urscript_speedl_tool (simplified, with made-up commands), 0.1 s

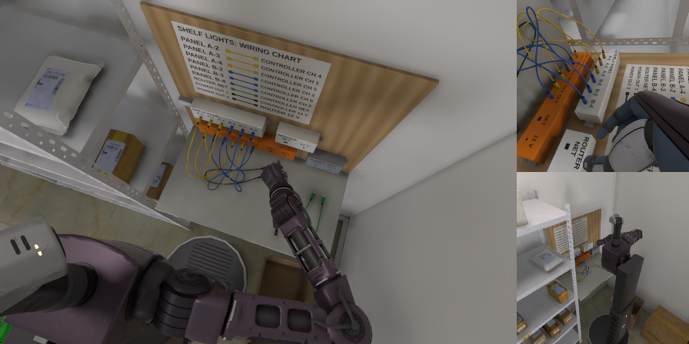R 71 790 274, 44 71 56, -78 0 62, 12, tips 12 22 105, 13 57 106, 5 37 62, -8 34 56, -18 33 50. Base. Camera 1977, 1 94 33, 100 -1 0

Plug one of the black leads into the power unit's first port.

speedl(in_tool([0.057, -0.008, 0.061, 0.00, 0.00, 0.00]), a=5)
rq_move(217)
set_thumb([0.000, 0.000, 0.000])
set_index([0.000, 0.000, 0.000])
set_middle([0.000, 0.000, 0.000])
set_ring([0.000, 0.000, 0.000])
set_little([0.000, 0.000, 0.000])
set_base([0.000, 0.000, 0.00])
